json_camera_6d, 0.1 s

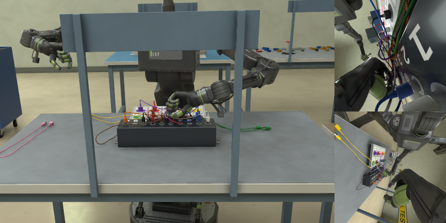R -433 -187 1448, 41 71 -57, 89 -17 42, 13, tips 15 27 124, 15 66 125, 6 43 74, -10 40 66, -22 39 59. L 1 21 1302, -75 58 -32, 54 25 -81, 0, tips 16 -37 105, 19 -52 107, 7 -44 66, -10 -41 58, -21 -40 53. Base. Camera 530, -2 -95 -31
{"right": {"position": [-0.433, -0.187, 1.448], "rotation": [-0.202, 0.685, 0.700, 0.889, -0.171, 0.424], "gripper": 0.013, "thumb": [0.015, 0.027, 0.124], "index": [0.015, 0.066, 0.125], "middle": [0.006, 0.043, 0.074], "ring": [-0.010, 0.040, 0.066], "little": [-0.022, 0.039, 0.059]}, "left": {"position": [0.001, 0.021, 1.302], "rotation": [0.392, 0.774, 0.498, 0.537, 0.247, -0.807], "gripper": 0.000, "thumb": [0.016, -0.037, 0.105], "index": [0.019, -0.052, 0.107], "middle": [0.007, -0.044, 0.066], "ring": [-0.010, -0.041, 0.058], "little": [-0.021, -0.040, 0.053]}, "base": [0.000, 0.000, 0.000]}

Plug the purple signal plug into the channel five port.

{"right": {"position": [-0.433, -0.186, 1.446], "rotation": [-0.202, 0.684, 0.701, 0.889, -0.172, 0.424], "gripper": 0.013, "thumb": [0.015, 0.027, 0.124], "index": [0.015, 0.066, 0.125], "middle": [0.006, 0.044, 0.074], "ring": [-0.010, 0.040, 0.067], "little": [-0.022, 0.039, 0.059]}, "left": {"position": [0.003, 0.023, 1.302], "rotation": [0.397, 0.771, 0.498, 0.536, 0.245, -0.808], "gripper": 0.001, "thumb": [0.018, -0.032, 0.107], "index": [0.018, -0.060, 0.107], "middle": [0.006, -0.045, 0.070], "ring": [-0.010, -0.041, 0.062], "little": [-0.021, -0.039, 0.057]}, "base": [0.000, 0.000, 0.000]}
